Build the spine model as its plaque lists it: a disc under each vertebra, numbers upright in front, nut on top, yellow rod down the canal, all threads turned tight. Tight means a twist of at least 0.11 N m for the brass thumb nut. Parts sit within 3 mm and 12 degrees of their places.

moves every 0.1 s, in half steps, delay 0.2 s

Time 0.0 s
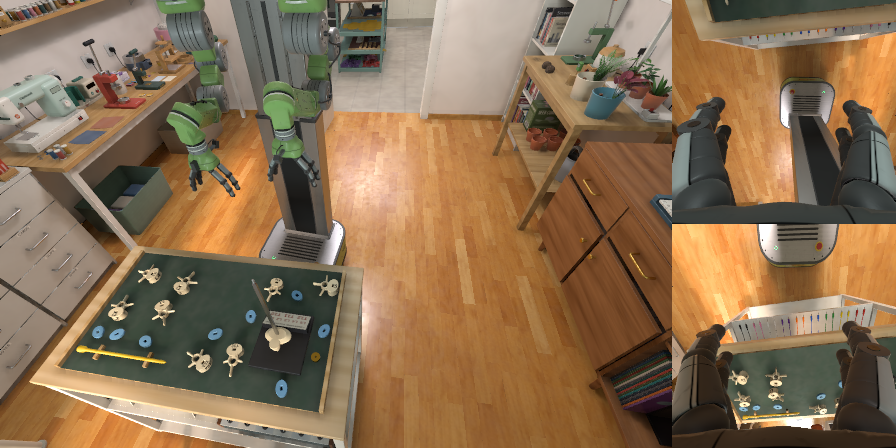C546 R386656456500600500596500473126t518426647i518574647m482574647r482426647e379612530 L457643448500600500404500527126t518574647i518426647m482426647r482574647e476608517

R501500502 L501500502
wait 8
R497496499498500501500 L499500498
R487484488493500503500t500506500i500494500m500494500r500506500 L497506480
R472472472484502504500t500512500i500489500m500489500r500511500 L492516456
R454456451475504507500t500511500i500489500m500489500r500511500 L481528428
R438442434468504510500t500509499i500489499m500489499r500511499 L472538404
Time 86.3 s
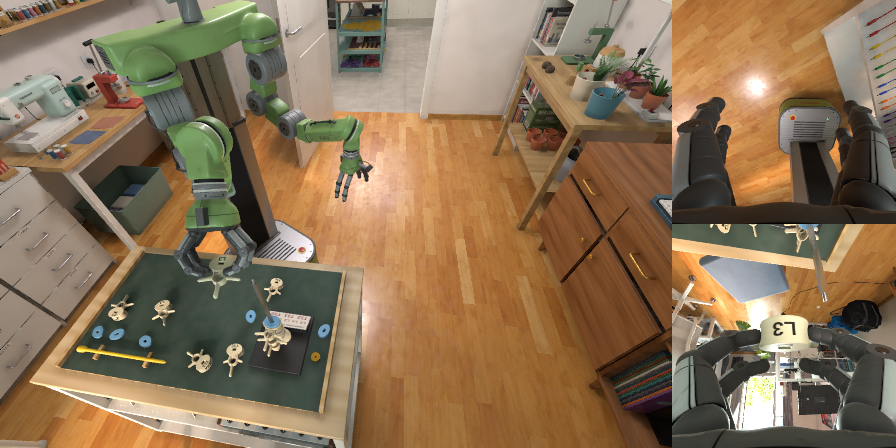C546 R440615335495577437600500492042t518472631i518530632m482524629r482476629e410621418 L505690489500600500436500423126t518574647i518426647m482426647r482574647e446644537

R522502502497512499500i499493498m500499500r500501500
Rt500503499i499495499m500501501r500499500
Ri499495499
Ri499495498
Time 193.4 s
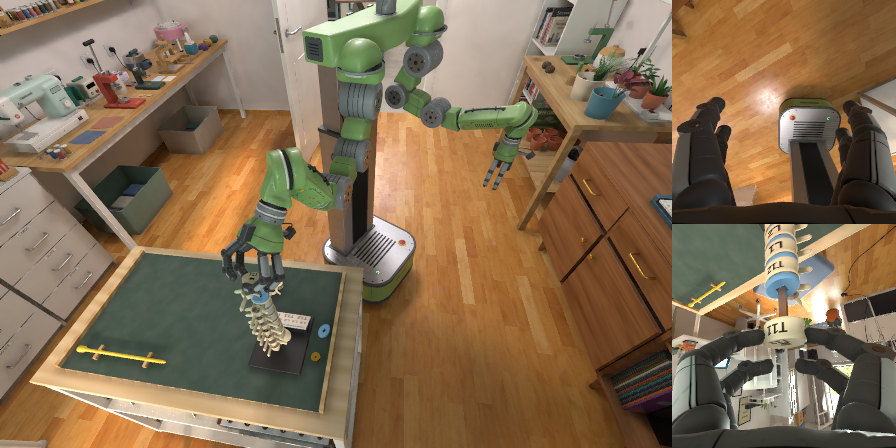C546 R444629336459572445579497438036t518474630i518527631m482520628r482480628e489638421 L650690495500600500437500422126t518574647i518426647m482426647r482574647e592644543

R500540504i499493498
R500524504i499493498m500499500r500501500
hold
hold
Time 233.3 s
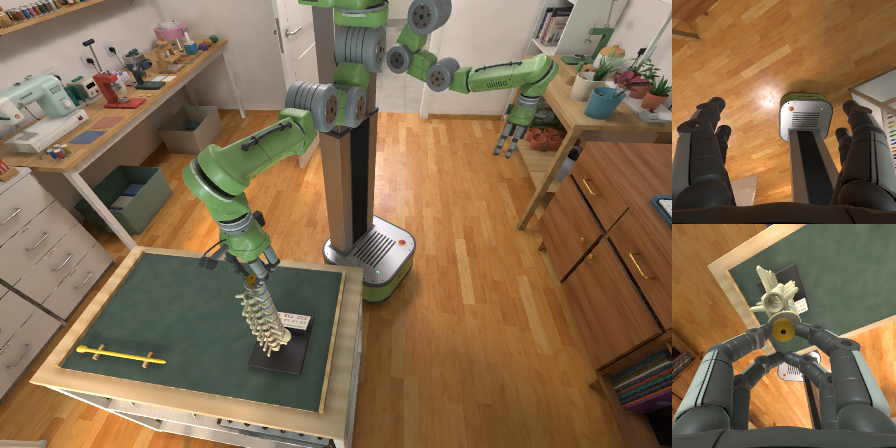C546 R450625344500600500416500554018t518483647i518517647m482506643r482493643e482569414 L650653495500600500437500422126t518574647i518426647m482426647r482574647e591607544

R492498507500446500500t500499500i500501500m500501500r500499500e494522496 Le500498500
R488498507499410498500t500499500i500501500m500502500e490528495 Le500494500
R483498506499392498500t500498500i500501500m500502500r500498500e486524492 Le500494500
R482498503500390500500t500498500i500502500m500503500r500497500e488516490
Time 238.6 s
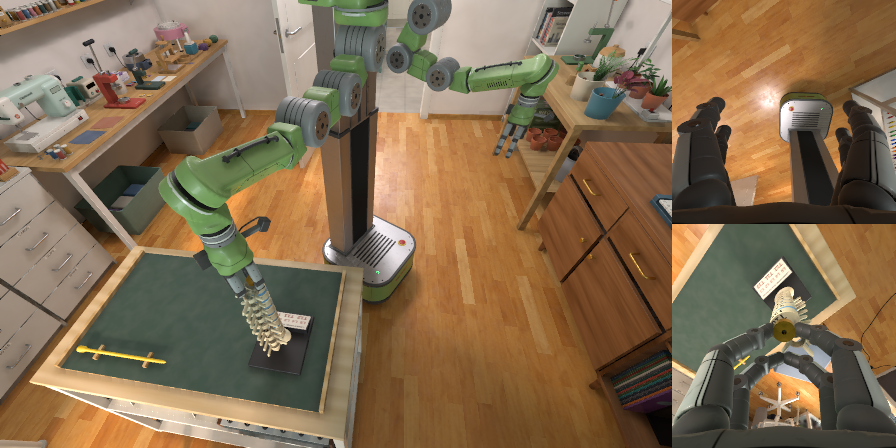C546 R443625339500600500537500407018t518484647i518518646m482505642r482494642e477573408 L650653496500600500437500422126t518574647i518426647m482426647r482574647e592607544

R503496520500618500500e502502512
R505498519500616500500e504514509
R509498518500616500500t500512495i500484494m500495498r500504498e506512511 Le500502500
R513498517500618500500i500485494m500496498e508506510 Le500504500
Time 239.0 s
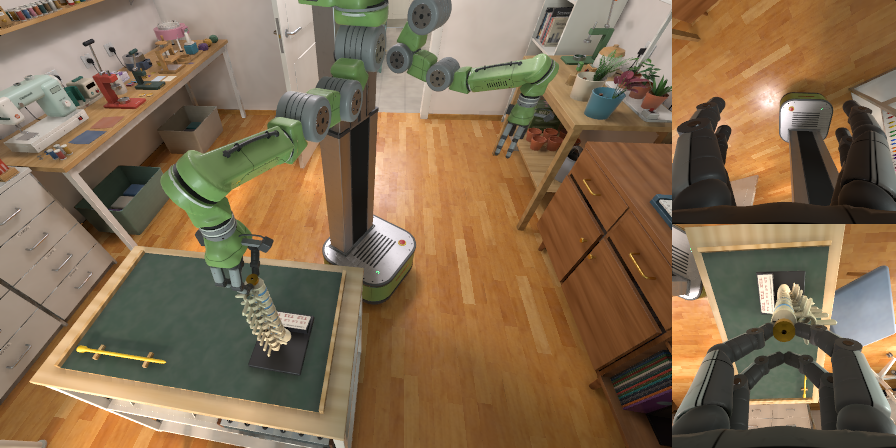C546 R443625342500600500461500408018t518483647i518518646m482506643r482493643e478574411 L650653496500600500437500422126t518574647i518426647m482426647r482574647e592607544

R516498513499618498500e507510508
R517498511499616498500e508508505 Le502504499
R517498506500616500500e509502501
R518498502502616499500i500483494m500495498r500505498e509502496
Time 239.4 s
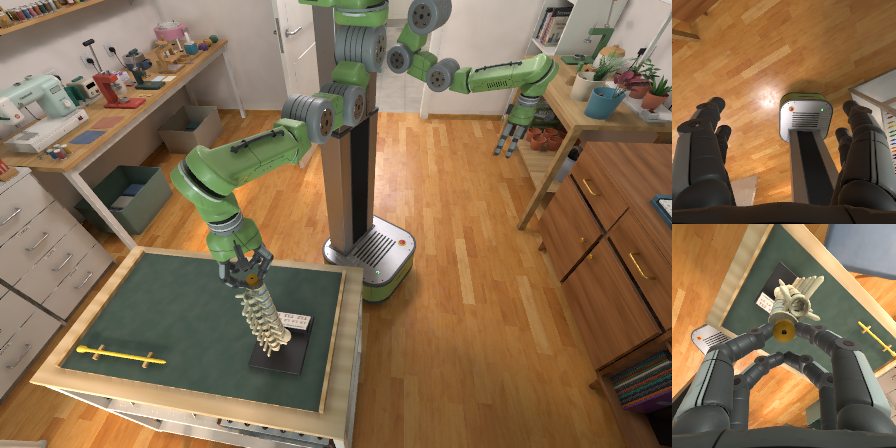C546 R446625345500600500404500472018t518484647i518518646m482506643r482493643e480577413 L650653495500600500437500422126t518574647i518426647m482426647r482574647e592608543

R515498501500610500500
R509496501500568500500
R503496503500524500500
hold
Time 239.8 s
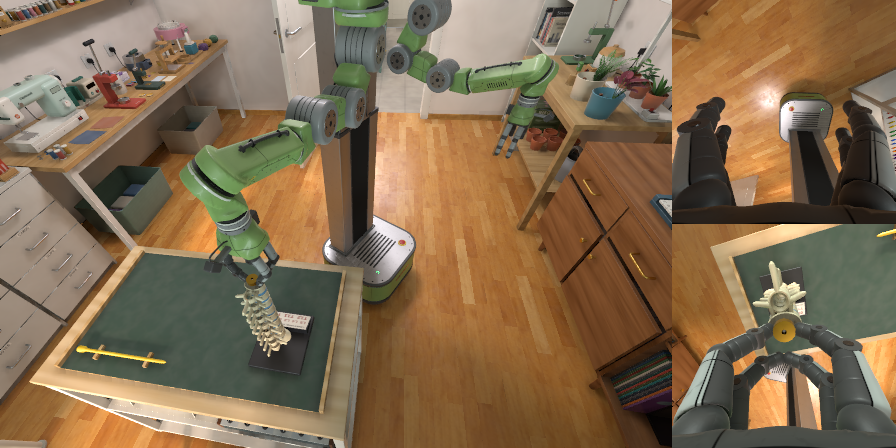C546 R450625344500600500414500550018t518483647i518518646m482506643r482493643e481575414 L650653495500600500437500422126t518574647i518426647m482426647r482574647e592608543

hold
hold
hold
R500498504500494500500t500506498i500492497m500497499r500502499
R498498505500482500500t500499500i500499500m500499500r500501500
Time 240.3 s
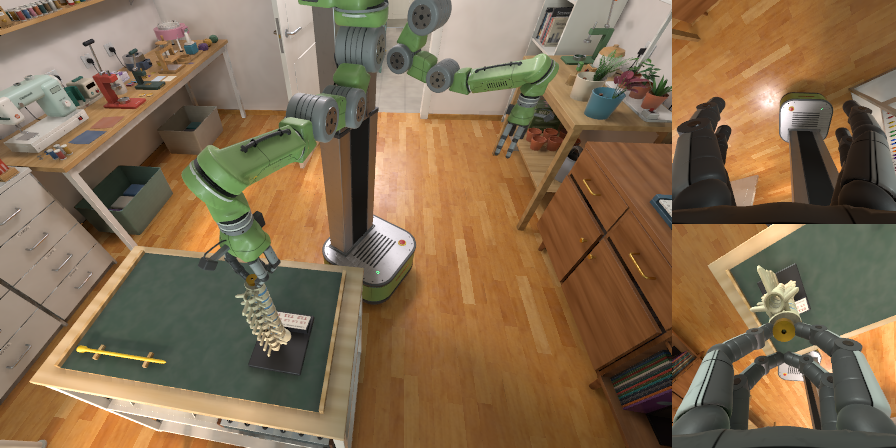C546 R450625344500600500416500554018t518483647i518518646m482506643r482493643e481575414 L650653495500600500437500422126t518574647i518426647m482426647r482574647e592608543

R492496507500446500500i500501500m500501500r500499500
R486498509500410500500t500498500i500502500m500502500r500498500e490522495 Le500498500
R483498506500392500500t500498500i500502500m500503500r500498500e489526493 Le500496500
R482498503500388500500t500498500i500503500m500503500r500497500
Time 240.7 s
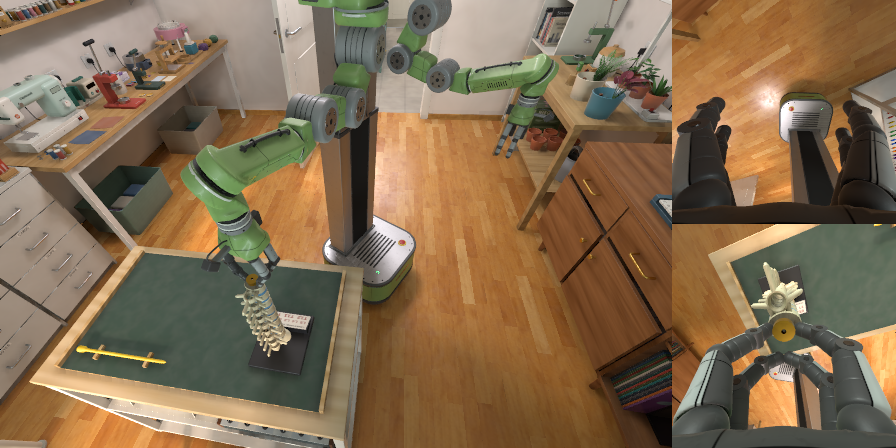C546 R449625345500600500404500527021t518482647i518519647m482507643r482492643e480578413 L650653496500600500437500422126t518574647i518426647m482426647r482574647e592608543

R482498498499390498500t500497500i500504500m500504500r500496500
R485498495499390498500i500502500m500508502r500493502
R488498492498390501500i500500499m500509503r500492503
R490496491498388501500i500499500m500509503r500492503
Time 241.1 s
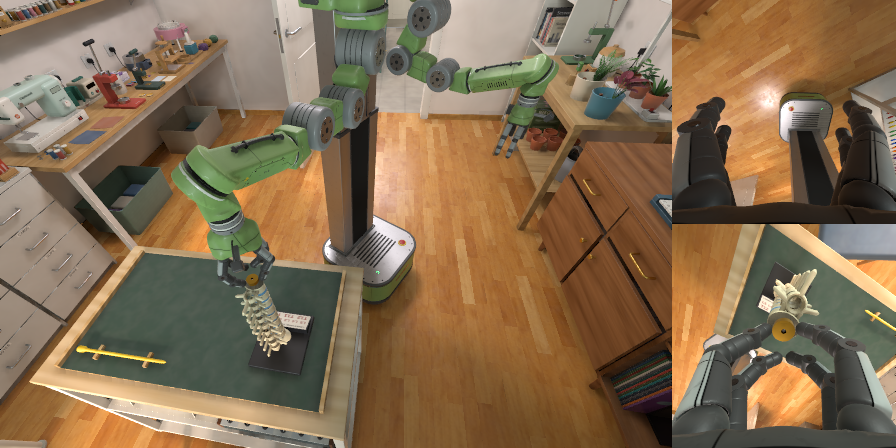C546 R445625344501600501415501447028t518479647i518523647m482510643r482489643e478580411 L650653495500600500437500422126t518574647i518426647m482426647r482574647e592607543

R494498489500388500500m500506502r500494502
R498498488500390500500m500504501r500496501
R499498487500390500500
R503498486497388499500m500502500r500498500
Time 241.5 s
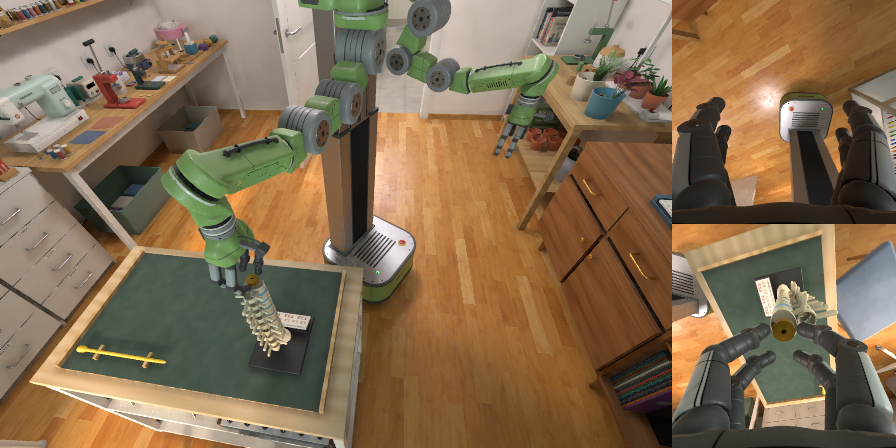C546 R443625341500600501483501401028t518478647i518522646m482520646r482480646e476579408 L650653496500600500437500422126t518574647i518426647m482426647r482574647e592607543

R506496487497390499500
R509496490500390500500
R512496493500388500500
R516498496498390501500
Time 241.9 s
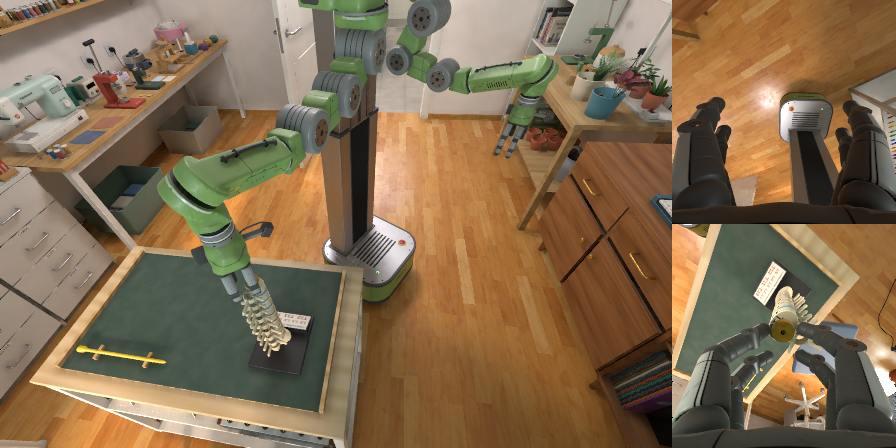C546 R444625337500600501570500429028t518478647i518522647m482522646r482478646e476576405 L650653495500600500437500422126t518574647i518426647m482426647r482574647e592607543

R516498498498390501500
R518498502500388500500
R517496506499390498500
R517498511499390498500
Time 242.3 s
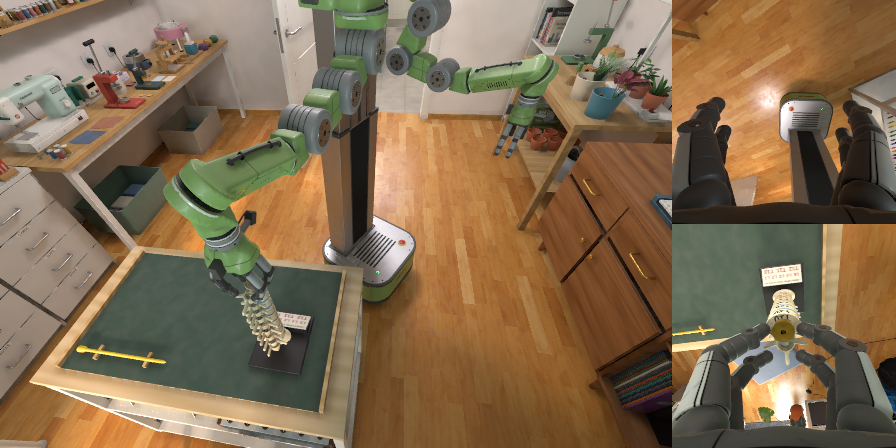C546 R447625336500600500600500494028t518478647i518522647m482522646r482478646e478578405 L650653496500600500437500422126t518574647i518426647m482426647r482574647e592607543

R514498514500390500500
R513498517500390500500
R512498519500388500500
R509498518499390498500
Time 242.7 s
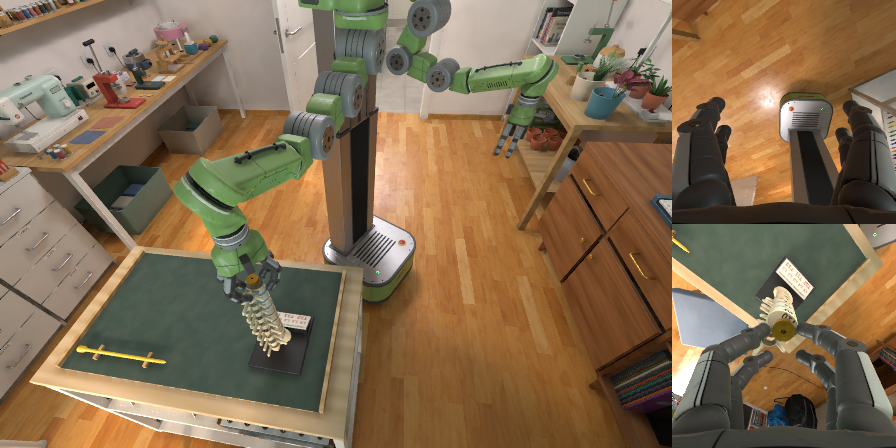C546 R450625337500600500571500570028t518478647i518522647m482522646r482478646e480584406 L650653496500600500437500422126t518574647i518426647m482426647r482574647e592607543

R505498519499390498500
R500498522500398500500
R499498515500438500500
R501498508500478500500
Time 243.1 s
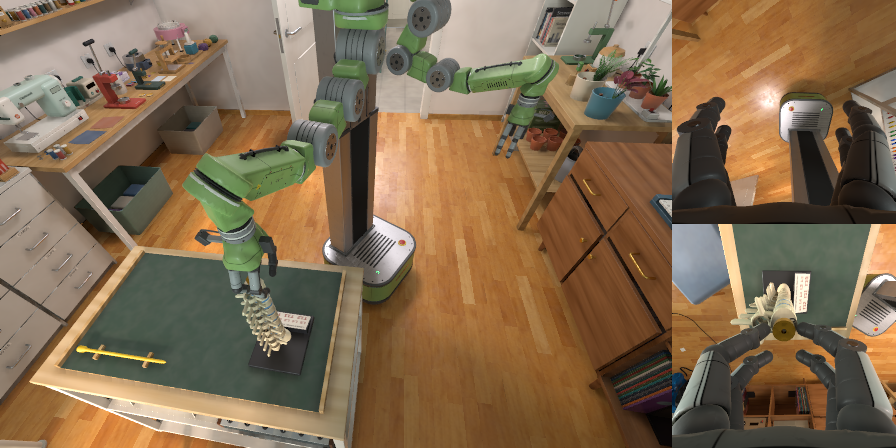C546 R452625340500600500495500600028t518478647i518522647m482522646r482478646e480589407 L650653495500600500437500422126t518574647i518426647m482426647r482574647e592607543

R500496504
hold
Rt500504499i500497500m500498500r500502500
R501498504500502500500t500506499i500495500m500495500r500504500
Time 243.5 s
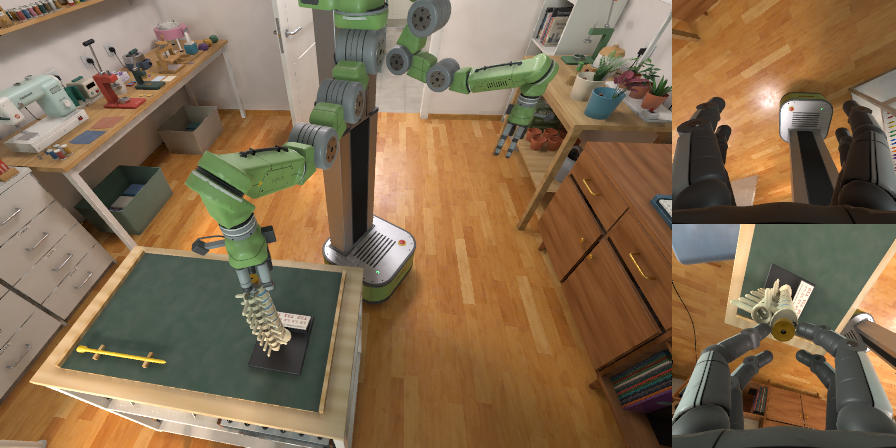C546 R452625341500600500476500597028t518478647i518522647m482522646r482478646e480590408 L650653495500600500437500422126t518574647i518426647m482426647r482574647e592607543

Rt500506500
R501496504500502500500t500505500i500495500m500495500r500504500
Rt500499500i500500499m500496500r500504500
R500498504500504500500t500503499i500495498m500497499r500503499
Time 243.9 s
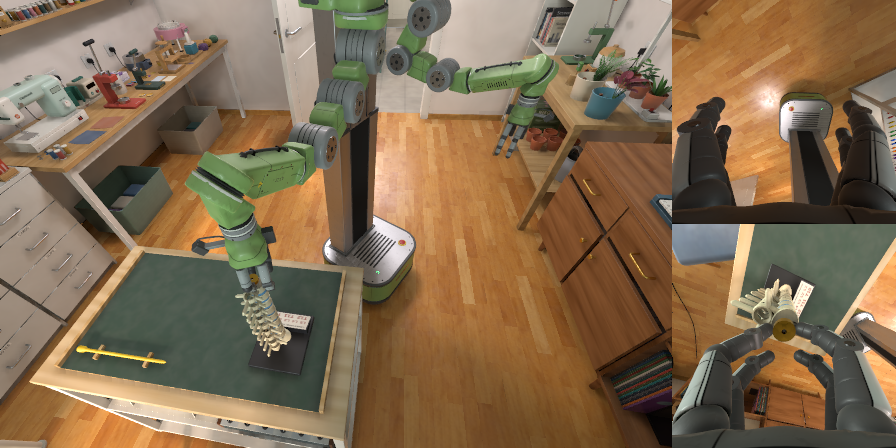C546 R452625341500600500477500597021t518482647i518519647m482517646r482482646e480589407 L650653496500600500437500422126t518574647i518426647m482426647r482574647e592607543

R500498504500508500500t500510496i500485494m500488495r500511495
R501496502500522500500t500517493i500477491m500481491r500519491
R501496497500544500500t500519492i500475489m500480490r500520491
R502496493498576501500i500475489m500486493
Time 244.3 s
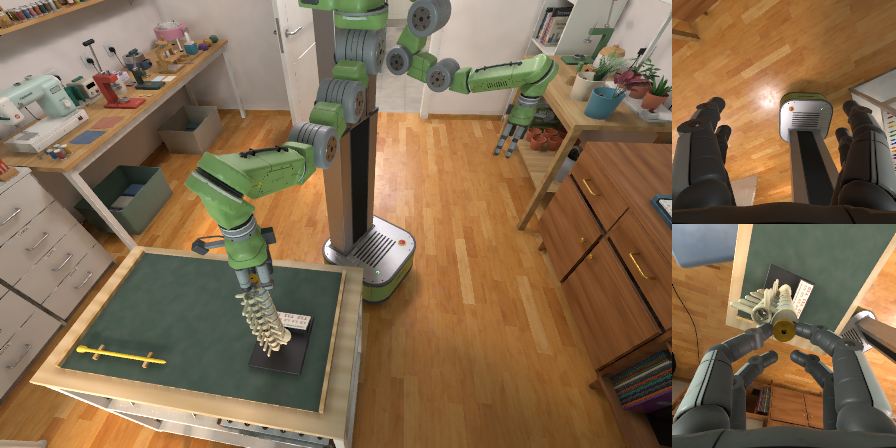C546 R452625341500600501482499598019t518483647i518518646m482510644r482489644e480589407 L650653495500600500437500422126t518574647i518426647m482426647r482574647e592607543

R498496490498602501500m500488494
R494496489500612500500m500488495
R490496491500616500500i500476490m500489495r500511496e494472489 Le500498500
R489496493500616500500e493474494
